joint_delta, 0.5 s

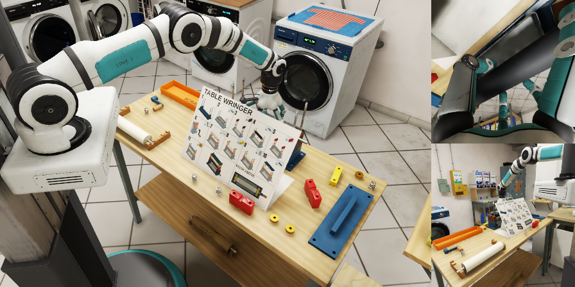R joints -29 73 53 1 54 -12, 673 344 127, -1 1 -100, 76 65 0, 74, tips 0 -33 147, 110 -36 130, 30 41 147, -30 41 147, -112 -36 129. Torso joints 874. Base. Camera 359 -593 879, 9 74 -67, 99 -13 -1

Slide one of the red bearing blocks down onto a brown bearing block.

R500453527500519501500t500500500i502499498m500500500r500500500l501500500 B500500500
